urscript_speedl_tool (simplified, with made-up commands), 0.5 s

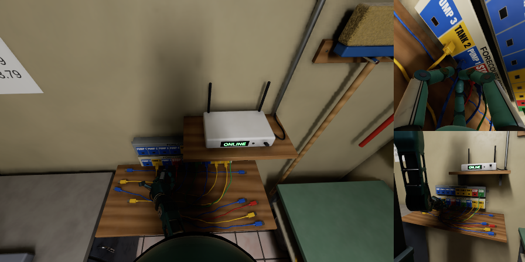R -158 777 437, 6 27 96, 88 -46 7, 14, tips 0 -20 151, 6 3 148, -16 9 150. Base. Camera 1733, 0 73 68, 100 0 0

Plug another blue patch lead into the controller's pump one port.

speedl(in_tool([-0.002, 0.000, -0.005, -0.13, 0.29, -0.05]), a=5)
rq_move(234)
set_thumb([0.000, 0.013, 0.003])
set_index([0.009, 0.005, 0.006])
set_middle([0.010, -0.005, 0.002])
set_base([0.000, 0.000, 0.000])
